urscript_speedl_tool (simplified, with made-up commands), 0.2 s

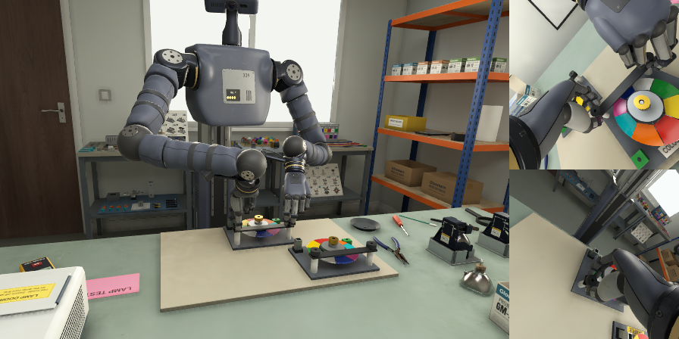R -35 364 823, 0 100 0, -19 0 98, 21, tips 16 28 125, 24 63 126, 6 65 125, -10 40 66, -21 39 59. L 113 363 867, -1 100 0, -1 0 100, 21, tips 15 -29 125, 24 -64 125, 7 -65 126, -9 -40 66, -21 -39 60. Base. Camera 444, 1 24 97, 100 -3 0

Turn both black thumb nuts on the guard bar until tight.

right: speedl(in_tool([0.005, -0.004, -0.003, 0.04, 0.01, 1.37]), a=5)
right: rq_move(242)
right: set_thumb([0.000, -0.018, -0.003])
right: set_index([0.000, -0.009, 0.000])
right: set_middle([0.000, -0.020, 0.000])
right: set_ring([0.000, 0.000, 0.000])
right: set_little([0.000, 0.000, 0.000])
left: speedl(in_tool([-0.002, -0.001, 0.000, -0.01, -0.02, 1.38]), a=5)
left: rq_move(209)
left: set_thumb([0.000, 0.018, 0.001])
left: set_index([0.000, 0.015, 0.000])
left: set_middle([0.000, -0.013, -0.002])
left: set_ring([0.000, 0.000, 0.000])
left: set_little([0.000, 0.000, 0.000])
set_base([0.000, 0.000, 0.00])
